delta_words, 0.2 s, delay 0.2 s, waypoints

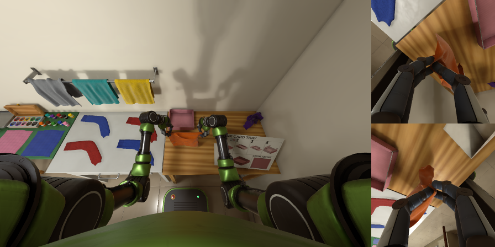R 113 772 408, -7 100 -5, 60 0 -80, 0, tips 0 -6 142, 12 6 144, -12 6 145. L -116 771 410, 19 97 -15, 64 -1 77, 0, tips 0 6 146, 12 -5 148, -12 -5 147. Base. Head 0 57. Camera 1019, 0 84 54, 100 0 0

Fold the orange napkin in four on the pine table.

R up 20 away 2 tipnear 1 tipleft 2t500513494i500491495m500488495 L left 8 up 20 away 2 tipnear 5 ccw 1 tipright 6 open 1t500476487i500520490m500519490 B500500500 E503500
